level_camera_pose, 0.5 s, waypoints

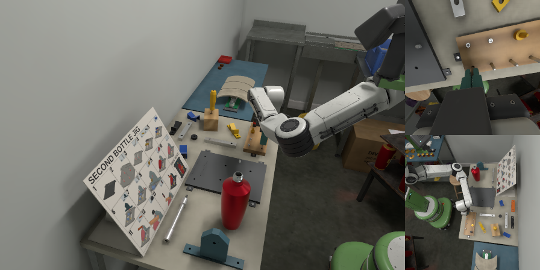R 301 734 1032, -1 100 1, 29 0 96, 6. Base. Camera 797, 2 57 82, 100 -4 0
R575684508499600501529500596006 B500500500

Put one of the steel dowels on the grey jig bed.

R567678488499600501530500596000
